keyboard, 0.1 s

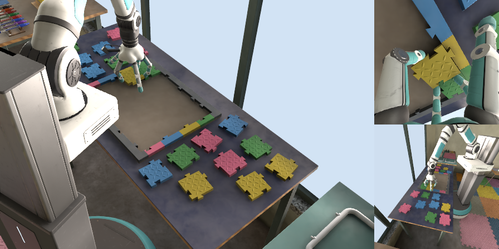R -190 904 1209, -2 100 4, 77 -2 63, 85, tips 0 -51 147, 108 -34 134, 29 41 146, -29 41 146, -110 -36 131. Base. Camera 938, 2 70 71, 100 -3 0

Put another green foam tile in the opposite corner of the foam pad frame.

> r3 s1 z5 thumb 0 3 0 index 3 -1 -3 middle -2 -2 0 ring 2 -2 0 little -1 0 -1
